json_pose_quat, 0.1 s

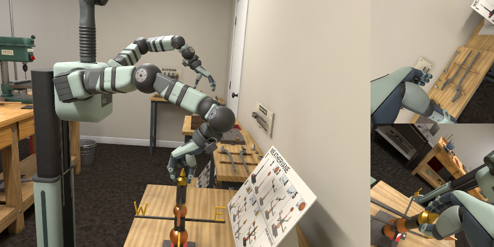R 473 -450 248, 1 0 -100, -96 30 0, 23, tips 11 19 104, 20 54 105, 5 55 105, -8 36 47. L 541 333 414, -1 0 -100, -98 17 1, 81, tips 13 10 103, 18 -89 104, 3 -89 105, -11 -90 102. Base. Camera 496 -1206 582, -3 97 -23, 100 4 5
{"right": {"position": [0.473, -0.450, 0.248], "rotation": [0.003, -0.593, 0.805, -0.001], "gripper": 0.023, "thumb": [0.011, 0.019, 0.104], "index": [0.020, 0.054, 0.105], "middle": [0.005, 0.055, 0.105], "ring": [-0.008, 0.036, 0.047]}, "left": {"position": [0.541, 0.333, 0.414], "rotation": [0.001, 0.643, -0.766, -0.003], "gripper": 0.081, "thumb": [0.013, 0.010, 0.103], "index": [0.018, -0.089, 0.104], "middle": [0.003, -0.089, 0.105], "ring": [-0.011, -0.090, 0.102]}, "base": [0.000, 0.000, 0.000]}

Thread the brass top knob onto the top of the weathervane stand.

{"right": {"position": [0.473, -0.449, 0.247], "rotation": [0.003, -0.607, 0.795, -0.001], "gripper": 0.024, "index": [0.019, 0.055, 0.105], "middle": [0.005, 0.056, 0.105]}, "left": {"rotation": [0.002, 0.643, -0.766, -0.003]}, "base": [0.000, 0.000, 0.001]}
